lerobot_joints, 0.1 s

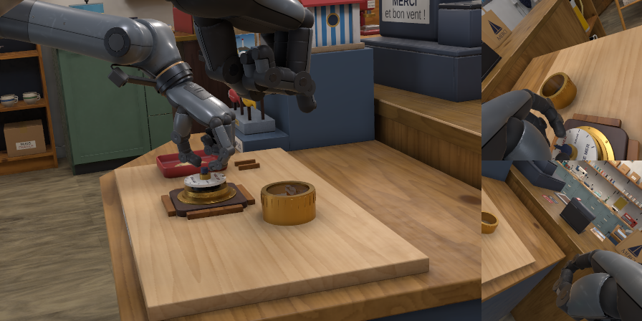R joints 59 87 -28 109 -87 74 -161, 516 -193 1085, 8 3 -100, 92 37 8, 0, tips 35 77 95, 30 110 120, 6 40 65, -13 38 60. L joints 95 98 -98 118 110 -41 -11, 554 286 916, -1 1 -100, -74 67 1, 8, tips 17 -29 107, 26 -64 110, 6 -43 74, -13 -40 66. Torso joints 538. Camera 383 -698 1195, 22 94 -26, 97 -24 -7
{"right_j1.pos": 59.4, "right_j2.pos": 87.5, "right_j3.pos": -27.8, "right_j4.pos": 109.4, "right_j5.pos": -86.8, "right_j6.pos": 74.0, "right_j7.pos": -161.4, "right_grip.pos": 0, "right_thumb_x.pos": 35.3, "right_thumb_y.pos": 77.0, "right_thumb_z.pos": 94.6, "right_index_x.pos": 29.5, "right_index_y.pos": 109.9, "right_index_z.pos": 120.3, "right_middle_x.pos": 5.6, "right_middle_y.pos": 40.2, "right_middle_z.pos": 64.8, "right_ring_x.pos": -13.0, "right_ring_y.pos": 37.9, "right_ring_z.pos": 59.8, "left_j1.pos": 95.0, "left_j2.pos": 98.0, "left_j3.pos": -97.5, "left_j4.pos": 117.8, "left_j5.pos": 110.2, "left_j6.pos": -41.5, "left_j7.pos": -10.8, "left_grip.pos": 9, "left_thumb_x.pos": 17.4, "left_thumb_y.pos": -28.8, "left_thumb_z.pos": 107.2, "left_index_x.pos": 25.5, "left_index_y.pos": -64.1, "left_index_z.pos": 109.5, "left_middle_x.pos": 5.6, "left_middle_y.pos": -43.3, "left_middle_z.pos": 74.3, "left_ring_x.pos": -13.1, "left_ring_y.pos": -40.4, "left_ring_z.pos": 66.0, "t1.pos": 537.9}

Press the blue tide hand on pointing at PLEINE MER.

{"right_j1.pos": 59.4, "right_j2.pos": 87.5, "right_j3.pos": -27.8, "right_j4.pos": 109.4, "right_j5.pos": -86.8, "right_j6.pos": 74.0, "right_j7.pos": -161.4, "right_grip.pos": 0, "right_thumb_x.pos": 35.3, "right_thumb_y.pos": 77.0, "right_thumb_z.pos": 94.5, "right_index_x.pos": 29.9, "right_index_y.pos": 109.9, "right_index_z.pos": 120.3, "right_middle_x.pos": 5.6, "right_middle_y.pos": 40.3, "right_middle_z.pos": 64.7, "right_ring_x.pos": -12.5, "right_ring_y.pos": 37.3, "right_ring_z.pos": 60.4, "left_j1.pos": 95.2, "left_j2.pos": 98.1, "left_j3.pos": -97.3, "left_j4.pos": 117.7, "left_j5.pos": 110.4, "left_j6.pos": -41.8, "left_j7.pos": -10.9, "left_grip.pos": 9, "left_thumb_x.pos": 17.3, "left_thumb_y.pos": -28.9, "left_thumb_z.pos": 107.2, "left_index_x.pos": 25.8, "left_index_y.pos": -64.2, "left_index_z.pos": 109.5, "left_middle_x.pos": 5.6, "left_middle_y.pos": -43.3, "left_middle_z.pos": 74.4, "left_ring_x.pos": -13.2, "left_ring_y.pos": -40.0, "left_ring_z.pos": 66.7, "t1.pos": 537.9}
